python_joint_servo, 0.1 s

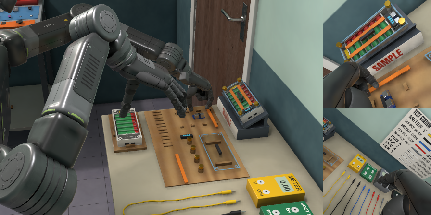R joints 126 56 -76 114 -91 99 -123, 434 -229 358, 0 0 -100, 100 0 0, 96, tips 15 -12 123, 21 106 124, 4 106 125, -13 107 122, -28 104 102. L joints 102 36 -113 69 74 -44 49, 686 263 43, 0 -1 -100, -100 -6 0, 26, tips 15 -19 124, 15 -76 126, 6 -43 74, -10 -40 66, -21 -39 59. Torso joints 217. Base. Camera 300 -1028 856, 16 84 -52, 98 -19 0
right.servo_j([2.206, 0.982, -1.327, 1.993, -1.581, 1.723, -2.140])
right.gripper.move(0.096)
right.move_thumb(0.015, -0.012, 0.123)
right.move_index(0.021, 0.106, 0.124)
right.move_middle(0.004, 0.106, 0.125)
right.move_ring(-0.013, 0.107, 0.122)
right.move_little(-0.028, 0.104, 0.102)
left.servo_j([1.780, 0.632, -1.979, 1.203, 1.284, -0.770, 0.854])
left.gripper.move(0.026)
left.move_thumb(0.015, -0.019, 0.124)
left.move_index(0.015, -0.076, 0.126)
left.move_middle(0.006, -0.043, 0.074)
left.move_ring(-0.010, -0.040, 0.066)
left.move_little(-0.021, -0.039, 0.059)
torso.move(0.217)
base.move(0.000, 0.000, 0.000)

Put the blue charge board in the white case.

left.servo_j([1.763, 0.620, -1.991, 1.208, 1.223, -0.768, 0.940])
left.move_thumb(0.015, -0.018, 0.124)
left.move_middle(0.006, -0.043, 0.075)
left.move_ring(-0.010, -0.040, 0.065)
